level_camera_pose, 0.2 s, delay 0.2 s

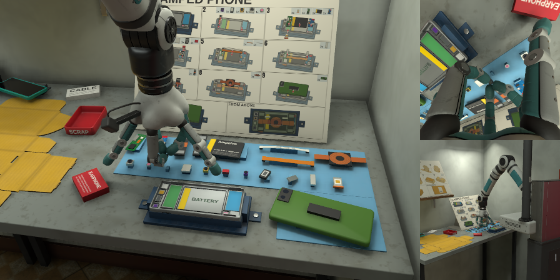R -103 446 593, 0 100 0, 20 0 98, 10, tips 0 -14 132, 103 -34 137, 8 10 132, -8 10 132, -105 -34 135. Base. Camera 485, -2 57 82, 100 4 0
R474612398500600500520500598010t500500500i500500500m500500500r500500500l500500500 B500500500

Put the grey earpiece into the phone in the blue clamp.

R474610381500600500520500598009t500501499i505499496m499500500r501499500
